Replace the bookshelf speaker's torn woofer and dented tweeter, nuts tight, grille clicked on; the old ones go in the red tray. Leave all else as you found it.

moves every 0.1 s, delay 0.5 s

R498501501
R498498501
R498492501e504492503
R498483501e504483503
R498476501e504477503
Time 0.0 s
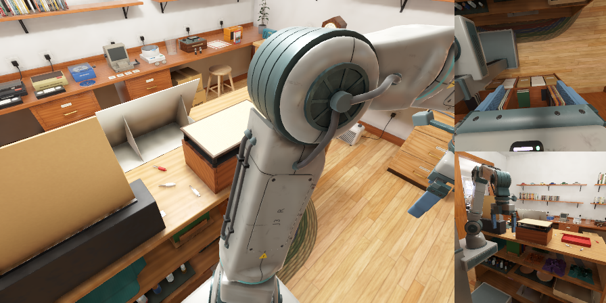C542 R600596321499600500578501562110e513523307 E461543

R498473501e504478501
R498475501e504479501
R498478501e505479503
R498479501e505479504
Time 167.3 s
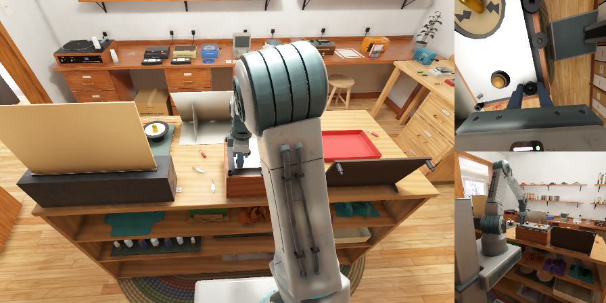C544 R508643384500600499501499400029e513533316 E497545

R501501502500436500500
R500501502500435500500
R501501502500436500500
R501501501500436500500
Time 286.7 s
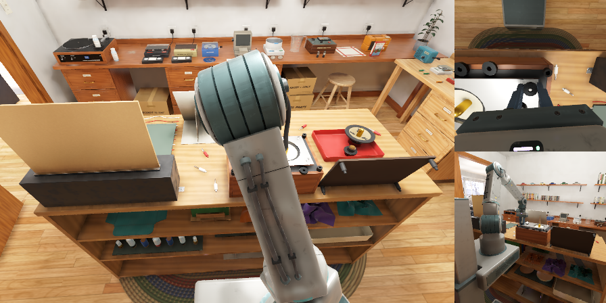C545 R511644383499600500400499494028e501535312 E497545

R501500500500501500500
hold
hold
hold
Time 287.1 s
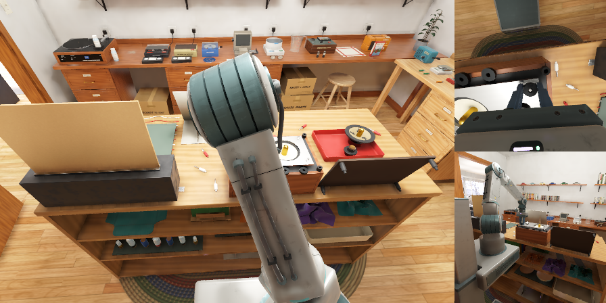C545 R511644383499600500400499500031e498536312 E497545

R501489499500498500500e497498494
R501479499500494500500e497496489
R503478499500484500500e503493489
R506486498500473500500
R511494497500460500500
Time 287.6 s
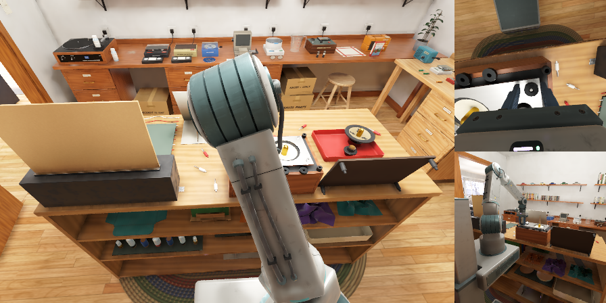C545 R511644383499600500400499501043e498536312 E497545

R513498495500448500500
R515500495500441499500
R515501495501439499500
R515500495501438500500
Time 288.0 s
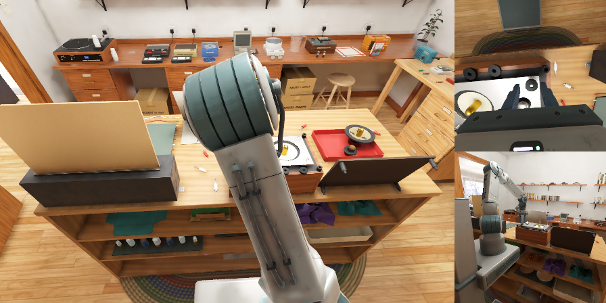C545 R512638383499600500400499492043e498535309 E497545

R515500494500438500500
R515500495500437499500
R514501495500437499500
R515500495500438499500
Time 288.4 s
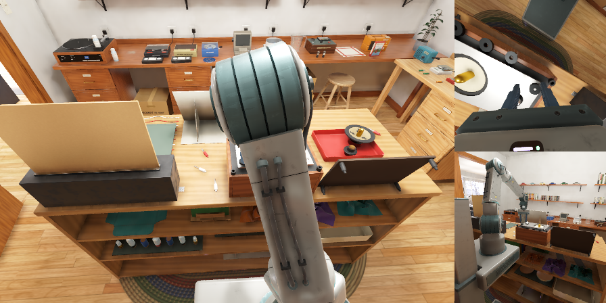C545 R516637381499600500426499433043e506531308 E497545

R515500494500438500500
R515500495500438500500
R515500495500440499500
R513500496501447499500
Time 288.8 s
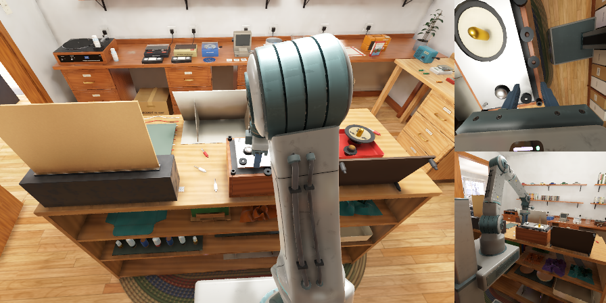C545 R522637379499600500503500400043e515529307 E497545

R510500496500457500500
R507501497500470500500
R505501499500481500500
R502500499500489500500
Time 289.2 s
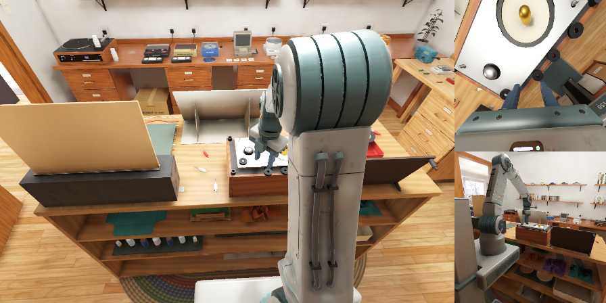C545 R528637377499600500577501437043e522527306 E497545

R501499499500494500500
R501500500500497499500
hold
R500500500500499500500
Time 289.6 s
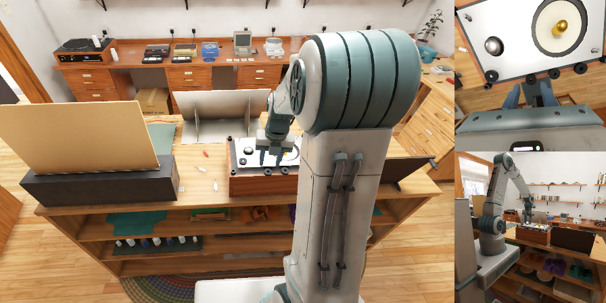C545 R532637375499600500600501493043e527526305 E497545

hold
hold
hold
hold
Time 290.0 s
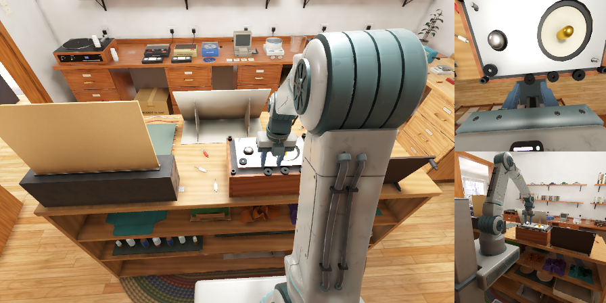C545 R533637375499600500600501504043e527526304 E497545

R499512500
R498524500
R498531500
R499527500
R500516500
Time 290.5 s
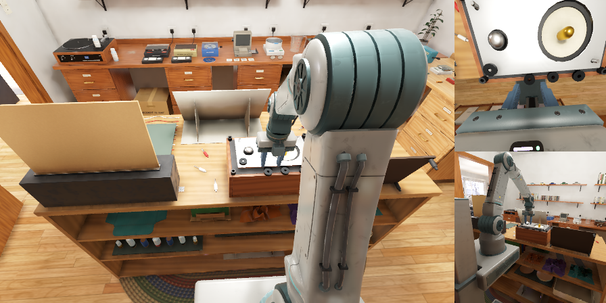C545 R533637375499600500600501505043e527526304 E497545

R500506500
hold
hold
R500500500500500500460
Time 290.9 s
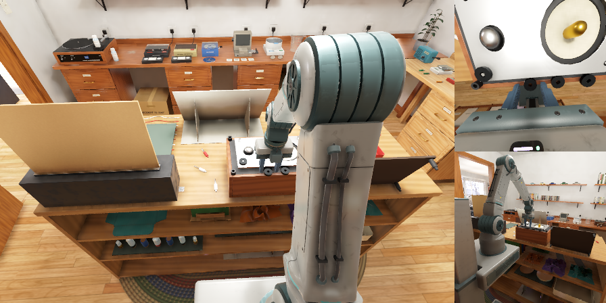C545 R532646375499600500600501505043e527528309 E497545

R500500500500500500460
R500500500500500500469
hold
hold
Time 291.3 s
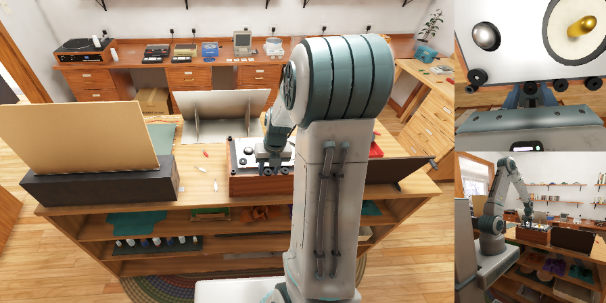C545 R532649375499600500600501505043e527529312 E497545

hold
R500486500
R500473500500499500500
R499469502500495500500
R498477504500490500500
R495488510500478500500
R492495515500465500500
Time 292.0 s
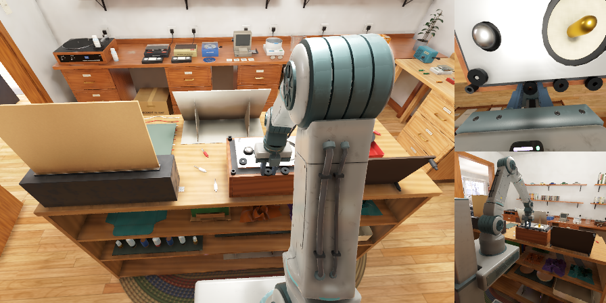C545 R532649375499600500600501505029e527529311 E497545

R489500519500451499500
R486501523501443499500
R485501524501439499500
R485500524501438500500
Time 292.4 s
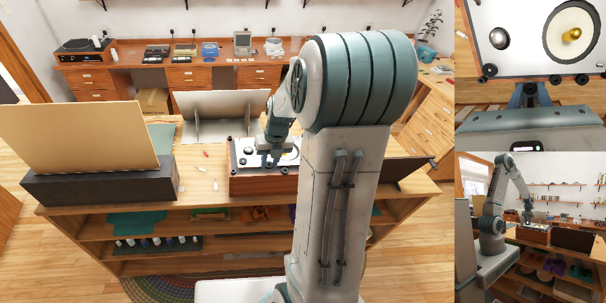C545 R532639376499600500599501512029e527527306 E497545

R485500525500437500500
R484500525500437500500
R484500524501437499500
R485500524501437500500
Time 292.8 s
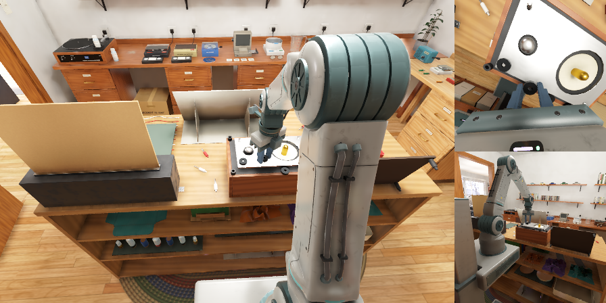C545 R528638383500600500575500566029e529529310 E497545

R485500524501437500500
R485500525501438500500e507516521
R484500524501438500500e506516520
R485500523501440500500
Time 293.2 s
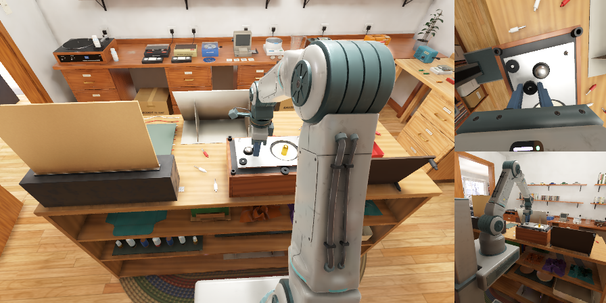C545 R522638392499600499498501600029e532533318 E497545

R488501521501447500500
R491501517501457500500
R492501511501470500500
R495500507500481500500
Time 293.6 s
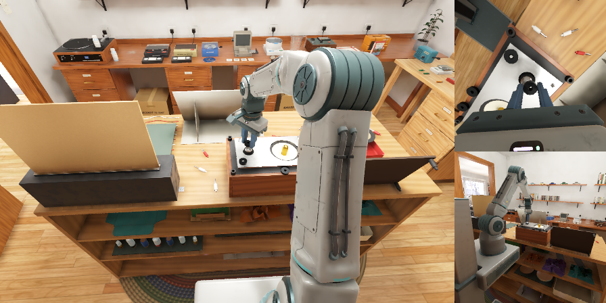C545 R516638402499600500422500563029e535539326 E497545

R497500504500489500500e506506506
R499500502500494500500e508505504
R500500501500497500500
R500500500e506503502
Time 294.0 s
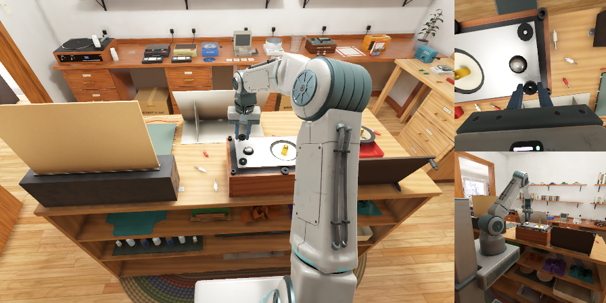C545 R511638411499600500400499495029e538545334 E497545

R499500500500499500500e507503502
Re507503502
hold
hold
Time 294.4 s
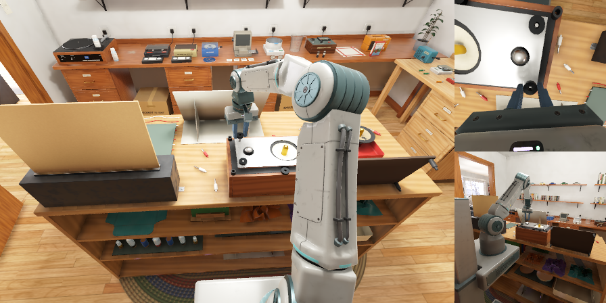C545 R509639413499600500403499475029e540548336 E497545

hold
R501505502
R502510504
R502513503
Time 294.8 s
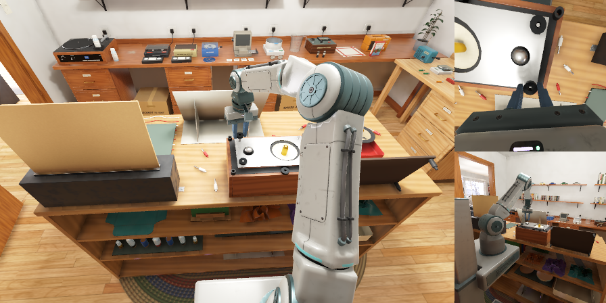C545 R509638413499600500404499473029e543549337 E497545

R501511501
R500507500
hold
hold
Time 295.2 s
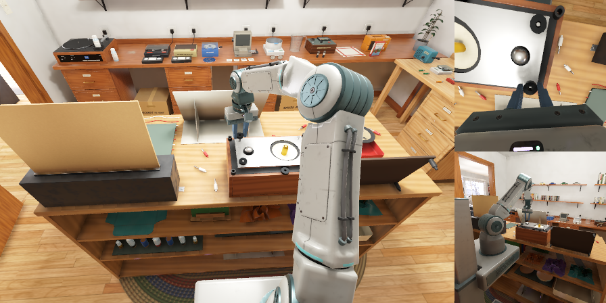C545 R509640413499600500404499474029e543550338 E497545

R501502500500524500500
R501502500500548500500
R500502500499562501500
R500502500499563501500
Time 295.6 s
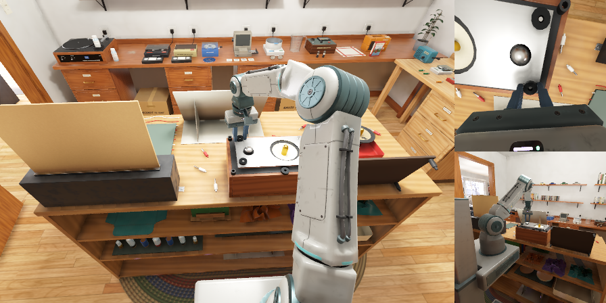C545 R510643414499600500404499473029e543552339 E497545

R500502500499564501500
R500502500500564501500
R500502500500564501500
R500503500500564501500
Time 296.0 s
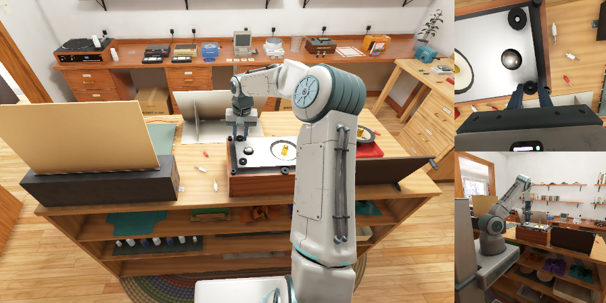C545 R510643414500600500401500513029e541550339 E497545

R500503500499564501500
R500503500499564501500
R500503501499564501500
R500503501499564501500
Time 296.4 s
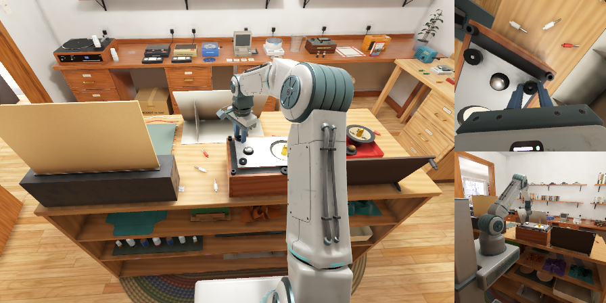C545 R510643414500600500446500584029e534548337 E497545

R500503501499564501500
R500503501499564501500
R500503501499564501500
R500503501500564501500
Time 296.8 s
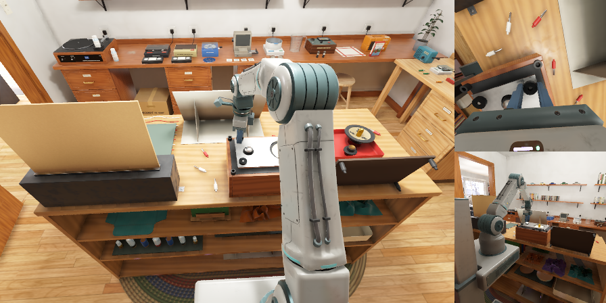C545 R510643414499600500530500596029e528547336 E497545

R500503501500564501500
R501503501500564501500
R501503501500564501500
R501503501500564502500
